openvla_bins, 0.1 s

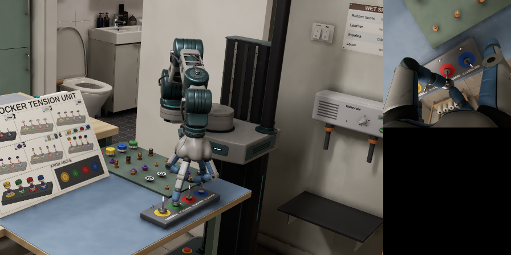R -4 172 1597, -8 95 31, 92 19 -33, 16, tips 0 -17 127, 110 0 149, 0 18 128, -109 0 150. Base. Camera 722, 9 -95 -31

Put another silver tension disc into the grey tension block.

128 129 128 128 128 128 2 128 128 128 128 128 128 128 128 128 128 128 128 128 128 128
